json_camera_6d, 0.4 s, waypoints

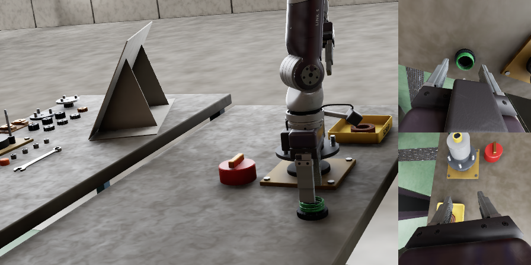R 286 -156 1650, -7 92 -38, -96 5 29, 60. L 211 104 1257, 12 96 27, 30 -29 91, 74. Base. Camera 520, -12 -96 -27
{"right": {"position": [0.286, -0.156, 1.650], "rotation": [-0.281, -0.388, -0.878, -0.957, 0.047, 0.286], "gripper": 0.060}, "left": {"position": [0.211, 0.104, 1.257], "rotation": [-0.946, 0.023, 0.324, 0.303, -0.293, 0.907], "gripper": 0.074}, "base": [0.000, 0.000, 0.000]}

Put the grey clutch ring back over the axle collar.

{"right": {"position": [0.286, -0.156, 1.650], "rotation": [-0.281, -0.388, -0.878, -0.957, 0.047, 0.286], "gripper": 0.060}, "left": {"position": [0.216, 0.143, 1.269], "rotation": [-0.945, 0.023, 0.325, 0.304, -0.294, 0.906], "gripper": 0.074}, "base": [0.000, 0.000, 0.000]}
